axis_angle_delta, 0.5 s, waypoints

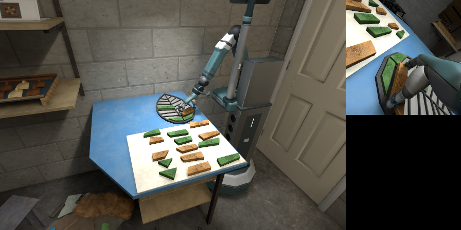R 22 450 52, 1 1 -100, -7 100 1, 96, tips 15 -13 123, 21 106 124, 4 105 126. Base. Camera -965 912 711, 79 -28 -54, -32 -95 2

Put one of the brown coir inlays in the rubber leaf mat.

position: 0.0 0.0 -1.7; rotation: 0.67 -0.32 0.67 0.8; gripper: 8.8; thumb: 0.1 1.1 0.3; index: -0.1 -0.9 0.3; middle: 0.0 -0.2 0.1
base: 0.0 0.0 0.0
